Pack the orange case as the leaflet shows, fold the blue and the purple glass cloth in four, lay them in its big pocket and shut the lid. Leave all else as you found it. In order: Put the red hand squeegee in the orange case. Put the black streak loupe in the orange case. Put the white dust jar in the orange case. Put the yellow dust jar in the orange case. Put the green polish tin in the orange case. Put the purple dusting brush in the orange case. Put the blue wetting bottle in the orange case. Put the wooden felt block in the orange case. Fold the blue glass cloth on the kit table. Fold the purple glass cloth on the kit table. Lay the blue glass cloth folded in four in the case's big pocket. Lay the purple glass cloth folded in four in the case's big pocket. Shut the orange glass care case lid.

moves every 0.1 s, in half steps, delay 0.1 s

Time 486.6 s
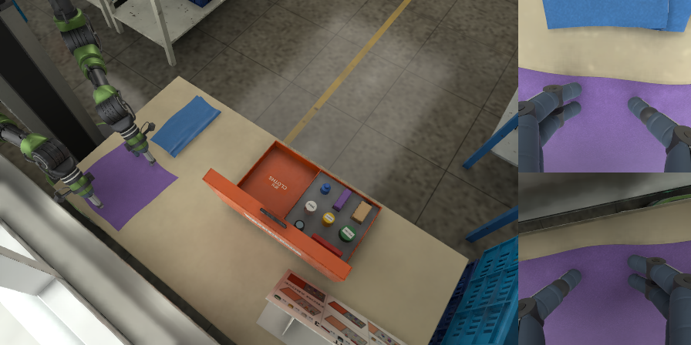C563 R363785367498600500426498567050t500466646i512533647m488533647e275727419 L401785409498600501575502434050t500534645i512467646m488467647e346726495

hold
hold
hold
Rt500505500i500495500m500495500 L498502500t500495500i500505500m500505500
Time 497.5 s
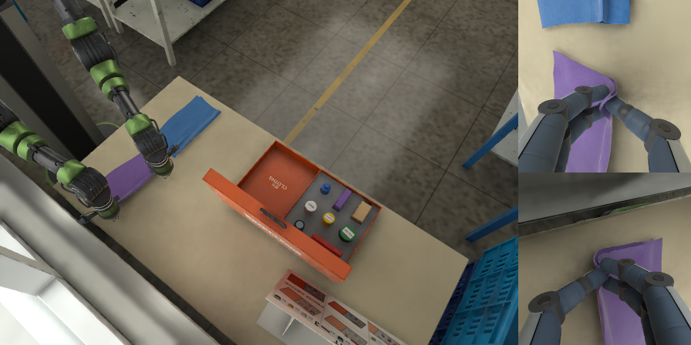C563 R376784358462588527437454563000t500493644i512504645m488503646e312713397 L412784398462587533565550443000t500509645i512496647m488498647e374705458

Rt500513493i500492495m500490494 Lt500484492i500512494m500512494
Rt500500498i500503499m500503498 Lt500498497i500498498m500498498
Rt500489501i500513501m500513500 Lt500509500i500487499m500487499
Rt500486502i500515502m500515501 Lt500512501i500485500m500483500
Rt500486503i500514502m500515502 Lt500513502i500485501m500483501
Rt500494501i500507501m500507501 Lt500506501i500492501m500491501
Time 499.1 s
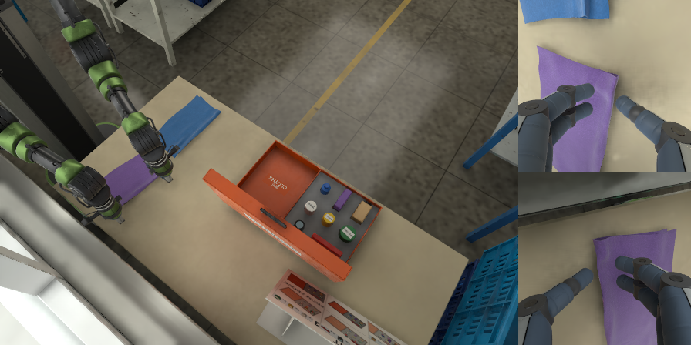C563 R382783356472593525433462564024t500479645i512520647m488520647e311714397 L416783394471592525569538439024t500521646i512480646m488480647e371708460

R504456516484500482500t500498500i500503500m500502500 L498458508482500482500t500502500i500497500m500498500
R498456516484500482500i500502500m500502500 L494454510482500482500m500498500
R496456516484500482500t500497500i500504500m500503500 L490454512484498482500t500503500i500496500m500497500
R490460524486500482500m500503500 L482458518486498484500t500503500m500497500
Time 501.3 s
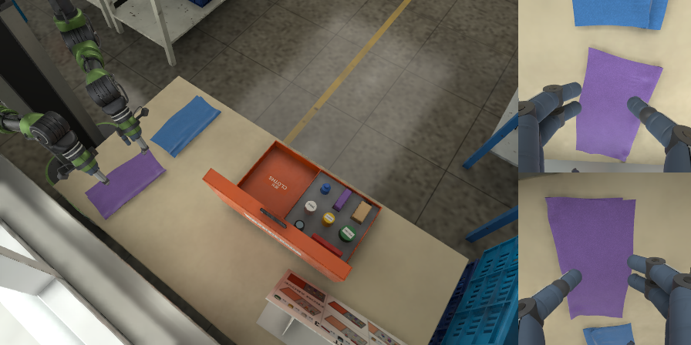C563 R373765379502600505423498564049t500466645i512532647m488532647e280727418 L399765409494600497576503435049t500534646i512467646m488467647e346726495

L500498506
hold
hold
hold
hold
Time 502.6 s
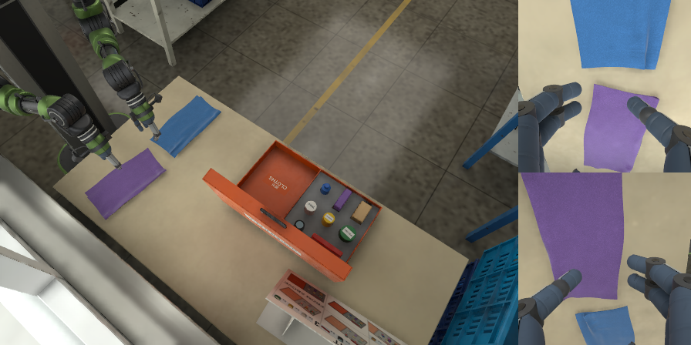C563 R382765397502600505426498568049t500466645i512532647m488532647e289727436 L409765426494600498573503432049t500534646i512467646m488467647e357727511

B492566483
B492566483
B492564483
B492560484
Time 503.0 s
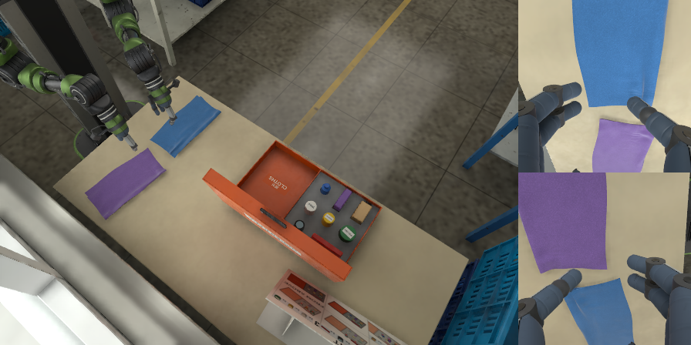C563 R392765415502600505430498571049t500466645i512532647m488532647e301727460 L421765443494600498570503428049t500534646i512467646m488467647e374727531

B493554486
B494546488
B495537491
B496526493
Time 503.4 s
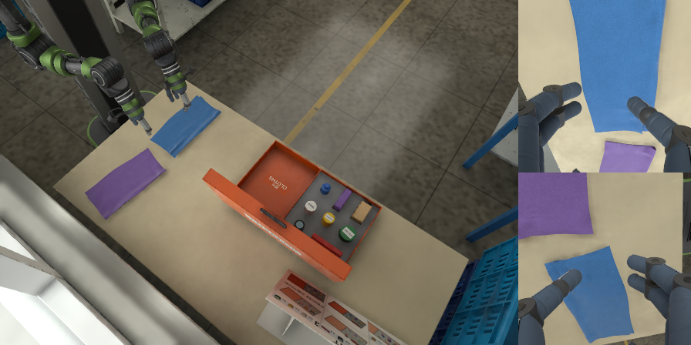C563 R402765431502600505433498574049t500466645i512532647m488532647e313727479 L432765457494600498567503426049t500534646i512467646m488467647e389727548

L496498496500500498500 B498514496
B500506498
B501505495
B501510488
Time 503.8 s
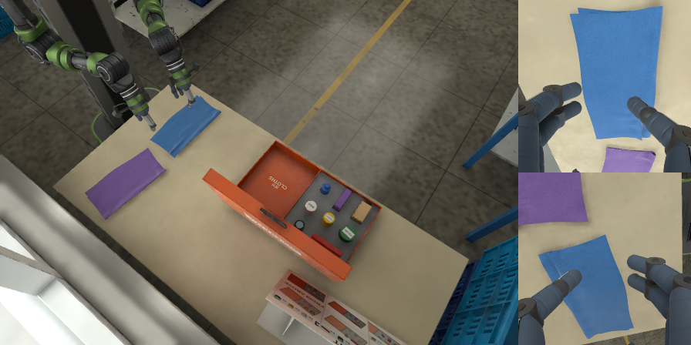C563 R404765434503600505434498575049t500466645i512532647m488532647e317727486 L434765460495600498566502425049t500534646i512467646m488467647e394726553

L500500504 B501517481
B502524475
B503530469
B504536462
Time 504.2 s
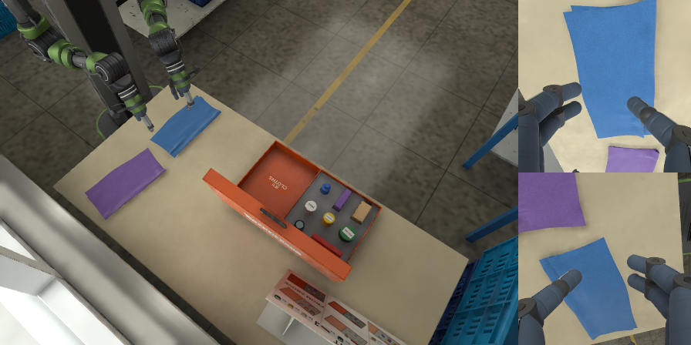C563 R403765434503600505438498579049t500466645i512532647m488532647e319727490 L435765459495600498561502421049t500534646i512467646m488467647e399727554

B505540456
B506545450
B507549446
B507554441
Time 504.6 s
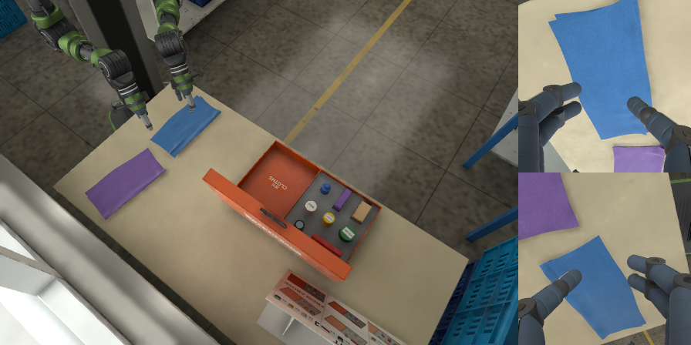C563 R403765436504600504449498586049t500466645i512532647m488532647e327727502 L437765456495600499550502414049t500534646i512467646m488467647e414727555

B508558437
B509562432
B509565429
B510568426
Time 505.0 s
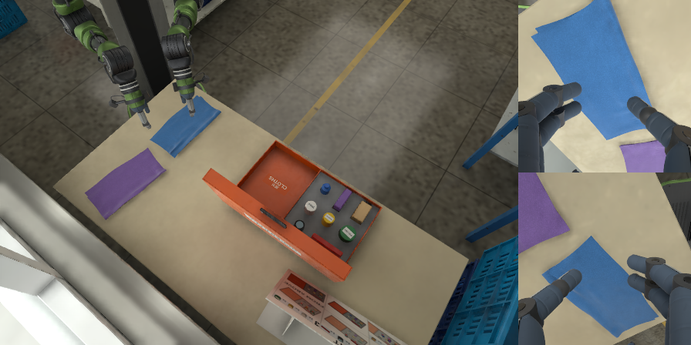C563 R402765439504600504467498594049t500466645i512532647m488532647e340727517 L440765452494600500533502406049t500534646i512467646m488467647e435727553

B510570424
B511571422
B511572421
B512573420
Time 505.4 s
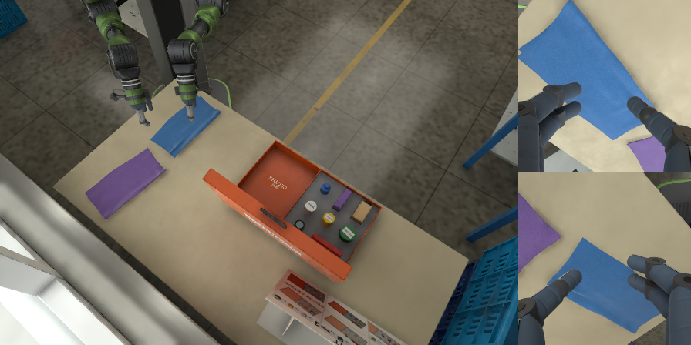C563 R403765442505600503489498599049t500466645i512532647m488532647e359727532 L443765446495600501511502401049t500534646i512467646m488467647e460727546

B511573420
B511572420
B511571422
B511570423
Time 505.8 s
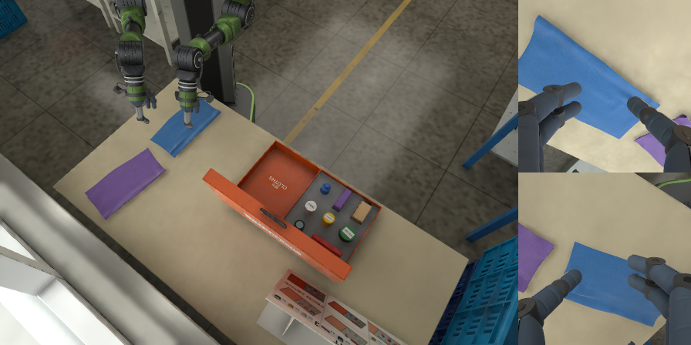C563 R404765445505600501513498599049t500466645i512532647m488532647e383727543 L444765439495600503487502401049t500534646i512467646m488467647e484727533

B510568426
B510565428
B509562432
B508559435
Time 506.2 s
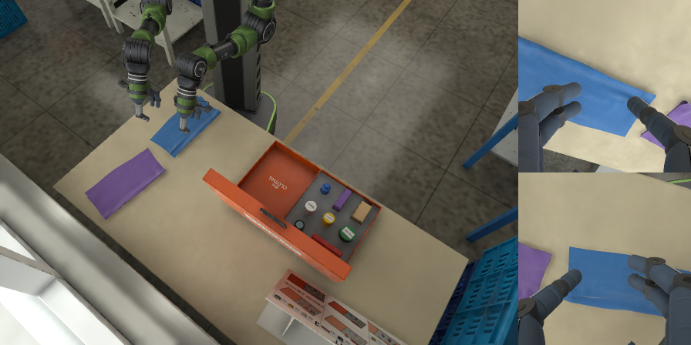C563 R405765447505600500534498594049t500466645i512532647m488532647e406727548 L443765433496600504466502406049t500534646i512467646m488467647e503727515

B507556439
B507551444
B506546450
B505541455
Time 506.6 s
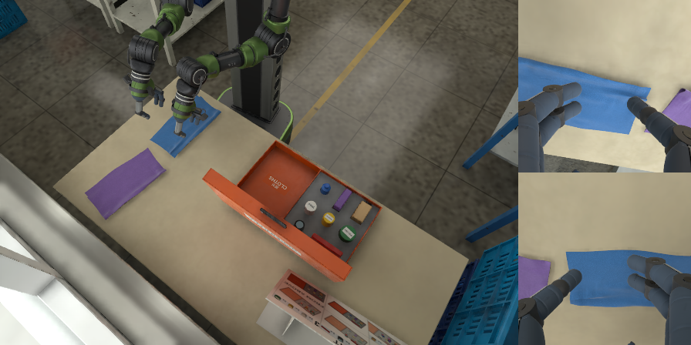C563 R407765449505600499550498587049t500466645i512532647m488532647e426727548 L442765428496600504450502414049t500534646i512467646m488467647e515727498

B504536460
B503531466
B503525473
B502519480
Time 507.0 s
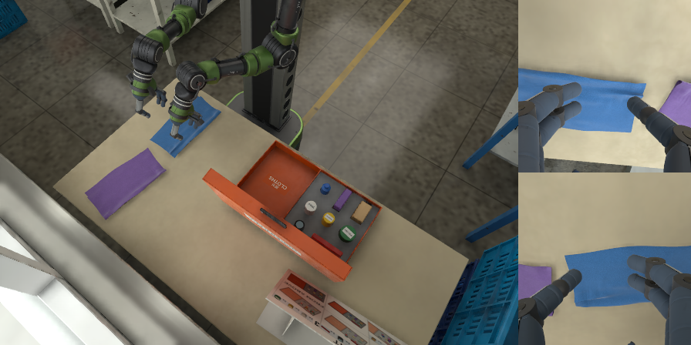C563 R408765449505600499559498581049t500466645i512532647m488532647e439727546 L440765425497600505440502420049t500534646i512467646m488467647e522727486

B501512487
B500506493
hold
hold
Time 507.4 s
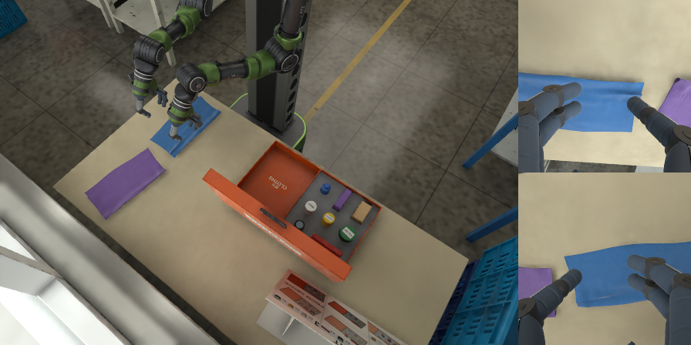C563 R408765450505600498562498579049t500466645i512532647m488532647e444727545 L440765425497600505438502422049t500534646i512467646m488467647e524727481

hold
hold
hold
R516510504i500501500m500501500 L506510512502500502500t500501500m500499500
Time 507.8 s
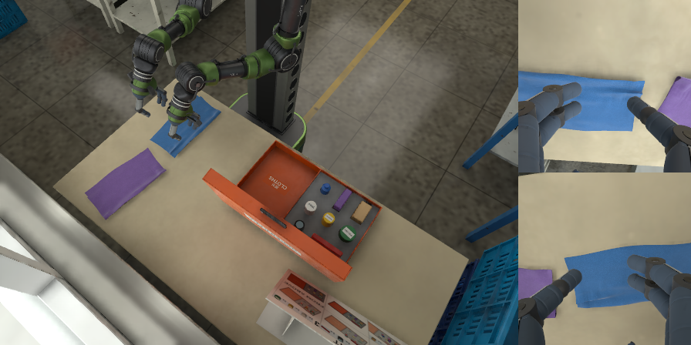C563 R408765450505600498562498579049t500466645i512532647m488532647e444727545 L439765425497600505438502422049t500534646i512467646m488467647e524727481

R528522510t500499500 L510522526504498504500i500499500
R544538517500498500500 L513536542506498506500
R554546519t500498500i500502500m500502500 L515544552508498506500t500502500m500498500
R560552521 L517552558508498508500i500499500
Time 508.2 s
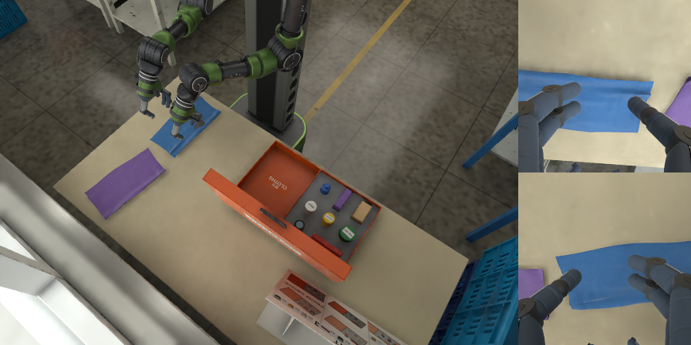C563 R412769451505600498562498579050t500466645i512533647m488533647e445727547 L441769429495600507438503421050t500534646i512467646m488467647e526727483

R562554519500498500500 L519554560510498508500i500498500
R562554519 L519556558510498508500
R556554517 L517554552508498506500i500499500
R544554515 L511552540506498506500
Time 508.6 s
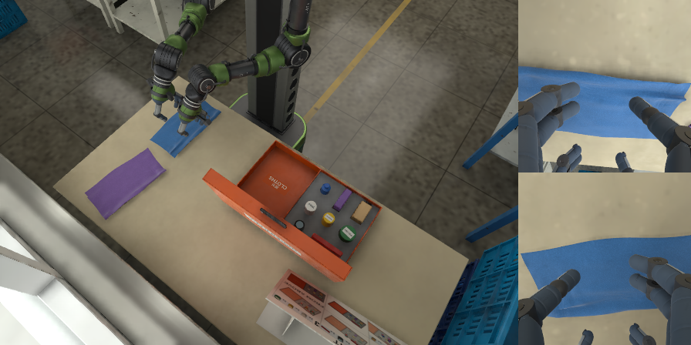C563 R422777454505600499561498579053t500464645i512534647m488534647e447728553 L443777438491599512439504421053t500536646i512465646m488465647e533728487

R528550510 L508548526504498504500
R514542506 L504542512
R506534504 L502534506
hold
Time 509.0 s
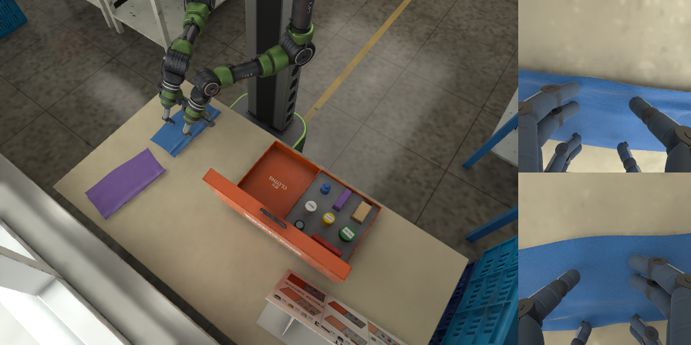C563 R426785456505600499561498579053t500464645i512534647m488535647e448728556 L444785442489598514440505420053t500536646i512465646m488465647e537728489

R502510502
hold
hold
hold
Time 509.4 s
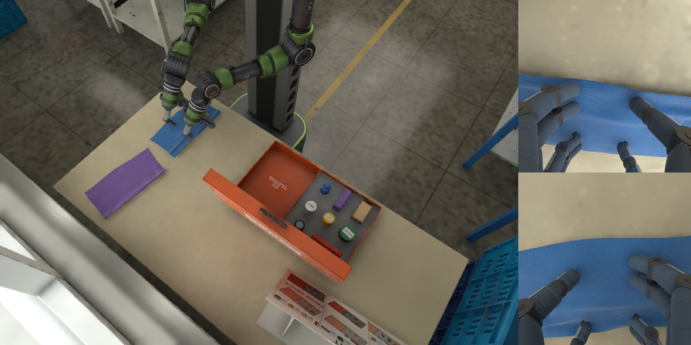C563 R427787456505600499561498579053t500464645i512534647m488535647e448728556 L444787442489598514440504420053t500536646i512465646m488465647e537728489

hold
Ri500501500
L500502500
hold
Rt500499500 Lt500501500
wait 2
R500502500 L500502502
L500504502
hold
Ri500501500
R502502502 Lt500502500
hold
Ri500501500
hold
Rt500505500i500496500m500495500 Lt500496500i500505500m500505500
hold
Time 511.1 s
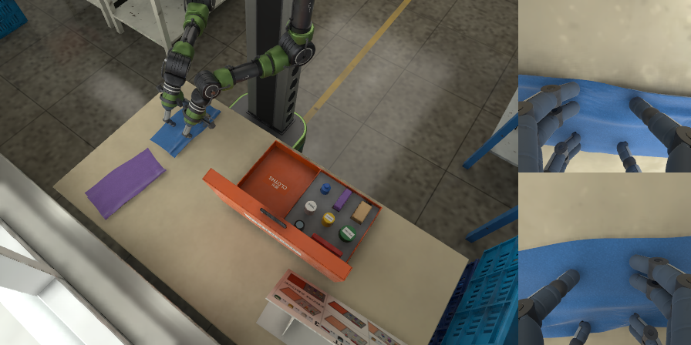C563 R427787456505600499561498579054t500464645i512535646m488535647e448728556 L444787442488598514440504420053t500536645i512465646m488465647e537728489

Ri500495500m500495500 Lm500505500
Rt500505500i500495500m500495500 Lt500496501i500505500m500505500
Rt500505500m500495500 Lt500496501i500505500m500505500
Ri500496500m500495500 Lt500496500m500505500
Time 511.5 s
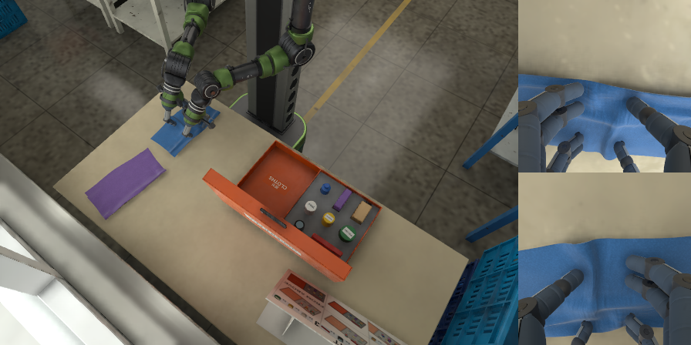C563 R427787456505600499561498579043t500469645i512530646m488529647e448728556 L444787442488598514440504420044t500532645i512470646m488471647e537728489

Rt500505500i500496500m500495500 Lt500495500i500505500m500505500
Rt500505500i500496500m500495500 Lt500495500i500505500m500505500
Ri500496500m500495500 Lt500495500m500505500
Rt500504500i500496500m500495500 Lt500495500i500505500m500505500
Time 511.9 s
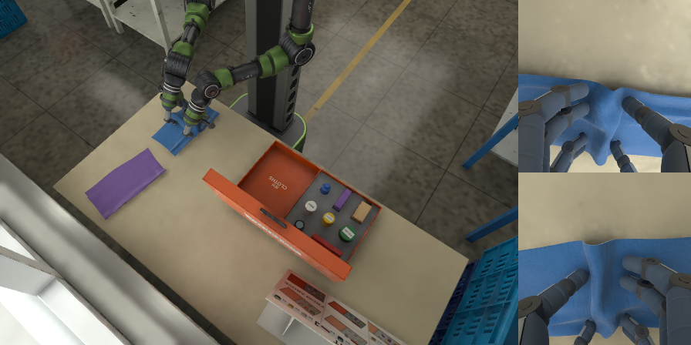C563 R427787456505600499561498579033t500475645i512527646m488523647e448728556 L444787442488598514440504420034t500527645i512475646m488477647e537728489

R500502502t500504500i500496500m500495500 Lt500495500i500504500m500505500
Rt500504501i500496501m500495500 Lt500496500i500504500m500505500
Rt500504501i500496501m500495500 Lt500496500i500504500m500505500
Rt500504500i500496500m500495500 Lt500496500i500504500m500505500
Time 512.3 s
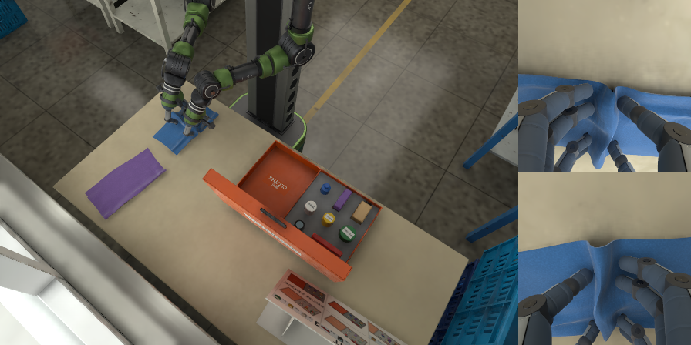C563 R427787456505600499561498579024t500479646i512523646m488518647e448728556 L444787442489598514440504420024t500522645i512479646m488482647e537728489

Rt500506500i500495500m500495500 Lt500496501i500504501m500505500
Rt500506500i500495500m500495500 Lt500496501i500504501m500505500
Rt500505500i500495500m500494500 Lt500496501i500504501m500505500
Rt500505500i500495500m500494500 Lt500495500i500505500m500505500
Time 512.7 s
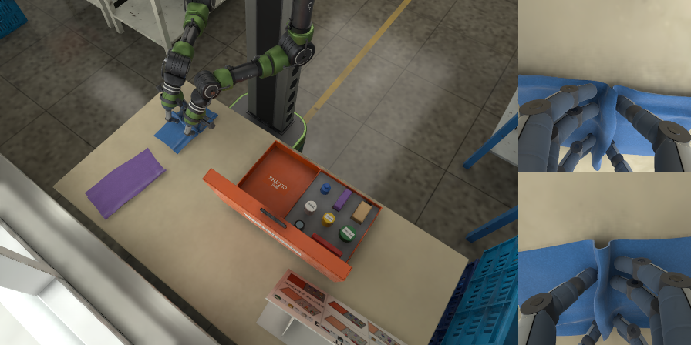C563 R427787456505600499561498579013t500485646i512518646m488512647e448728556 L444787442489598514440504420014t500517646i512484647m488488647e537728489

Rt500505500i500495500m500494500 Lt500494500i500505500m500506500
Rt500505500i500496500m500494500 Lt500494500i500505500m500506500
Rt500505500i500496501m500494500 Lt500494500i500505500m500506500
Rt500506499i500496500m500493499 Lt500494499i500505500m500506499
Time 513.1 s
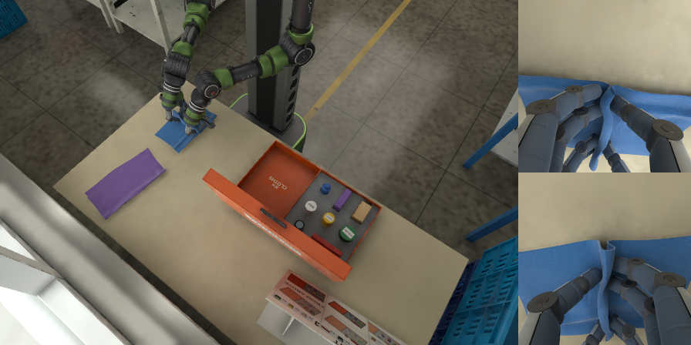C563 R427787456505600499561498579003t500490646i512513646m488507648e448728556 L444787442489598514440504420003t500511646i512488646m488494647e537728489

Rt500501499i500495500 Lt500493499i500505500m500506499
Rt500501499i500494499m500496498 Lt500498499i500505500
Ri500494500 Lt500493497i500504498m500507497
Ri500494500 L502506500t500485493i500511496m500514494
Lt500477488i500516492m500519490
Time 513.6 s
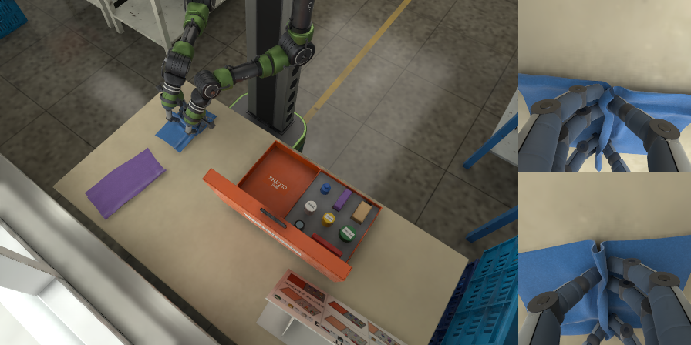C563 R427787456505600499561498579002t500489646i512509647m488505648e448728556 L444787442489598514440504420001t500510646i512491647m488495648e537728489

Ri500498499 Lt500476487i500517492m500520489
Rt500511496i500493497m500491496
Rt500518491i500488494m500485493
Rt500523488i500484492m500481490
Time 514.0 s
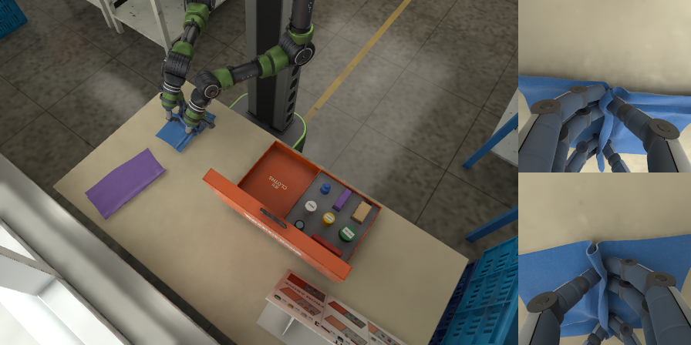C563 R427787456505600499561498579001t500489646i512507647m488505648e448728555 L444787442489598514440504420000t500508646i512492646m488495648e537728489

hold
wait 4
R500488504 L504488500
R500472504 L504472500
R500454502 L502454500
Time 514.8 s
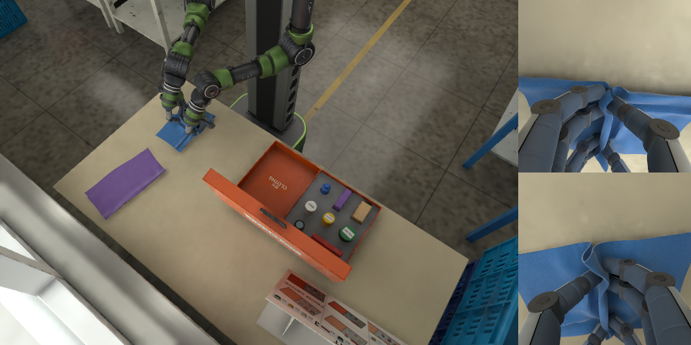C563 R427787455505600498561498580000t500490645i512505646m488505647e448728556 L444787442489598514440505420000t500508646i512492646m488495648e537728489

R500442502 L502442502
R500436504 L504436502
R500432504 L504434502
R500432504 L504434502498500500500
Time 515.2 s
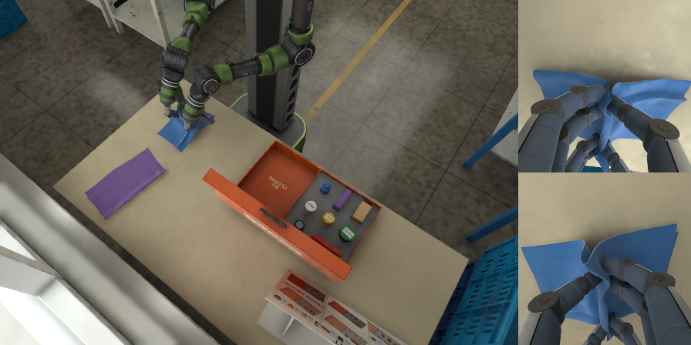C563 R427779455506600498561498580000t500491645i512505646m488505647e448728556 L444779442489598514440505420000t500508646i512492646m488495648e537728489

R500432504 L502434500
R500432504 L502432502498500502500
R502432504 L504432502498500502500
R502432504498500502500 L504432502498500502500
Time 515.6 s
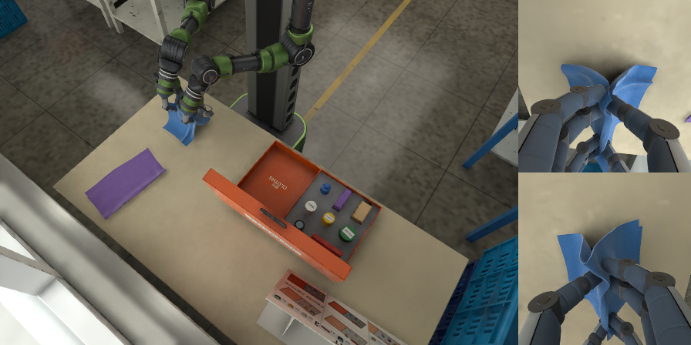C563 R427769456505600498561498580000t500491645i512505646m488505647e448728555 L444769443488598514440504420000t500508646i512492646m488495648e536728489

R502432506 L504432502496500502500
R502432506 L504432502
R500432504 L504432502
R500436504 L504434502498500502500
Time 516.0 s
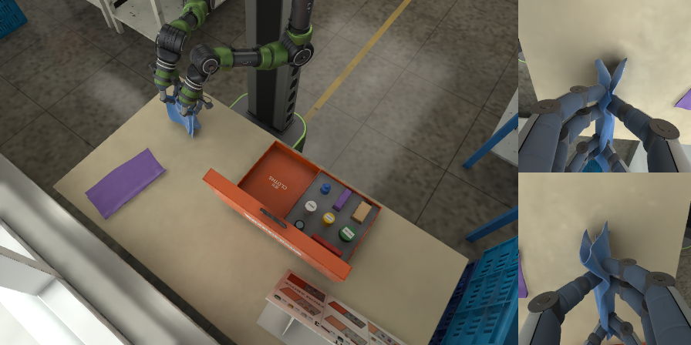C563 R427758456505600497561499580000t500491645i512505646m488505647e447728553 L444758443487598512440502420000t500508646i512492646m488495648e536728489

R500440504 L504440502
R500448504500500502500 L504446502
R500454504 L504454502498500500500
R500468504 L502468500
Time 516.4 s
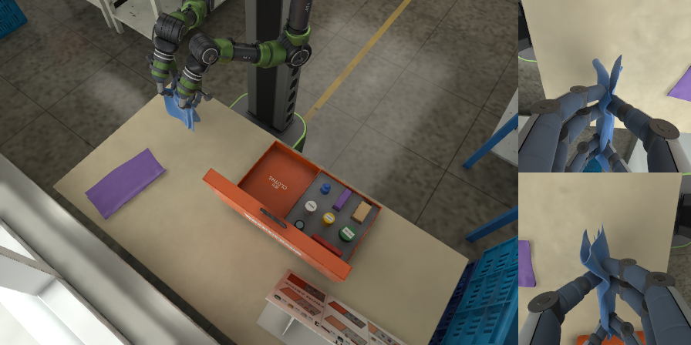C563 R427749456505600497560499580000t500491645i512505646m488505647e447727550 L445749443486598511439501420000t500508646i512492646m488495648e534728488

hold
R500492504
hold
L504498500
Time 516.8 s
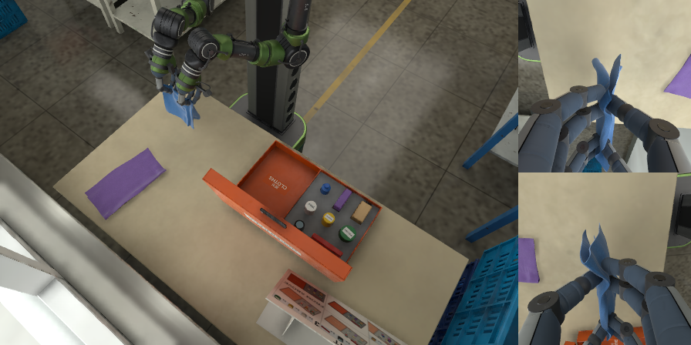C563 R427745456504600497560500580000t500491645i512505646m488505647e447727549 L445745443486598511439500420000t500508646i512492646m488495648e532728487

hold
hold
hold
hold
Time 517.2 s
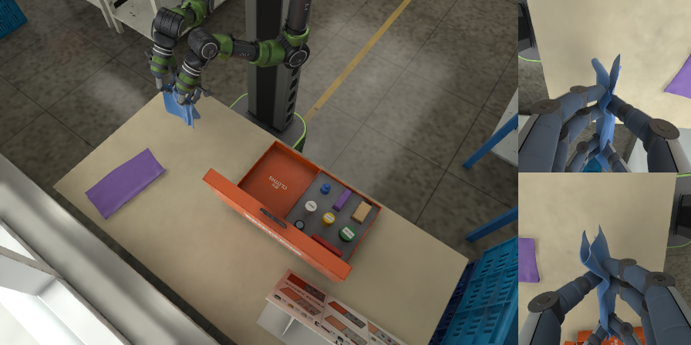C563 R427745456504600497560500580000t500491645i512505646m488505647e447727549 L445745443486598511439500421000t500508646i512492646m488495648e532728487

hold
hold
hold
hold
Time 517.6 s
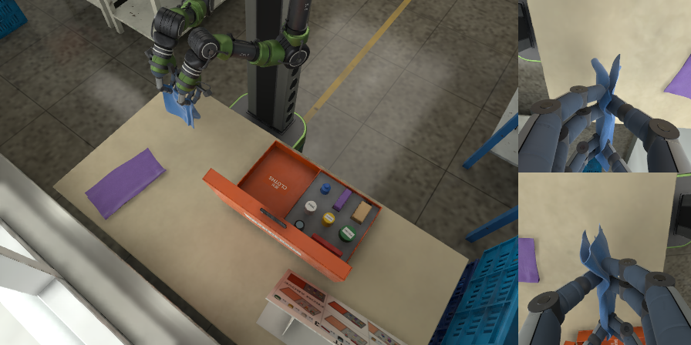C563 R427745456504600497560500580000t500491645i512505646m488505647e447727549 L445745443486598511439500421000t500508646i512492646m488495648e532728487

hold
hold
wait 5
B499503500
B498511500
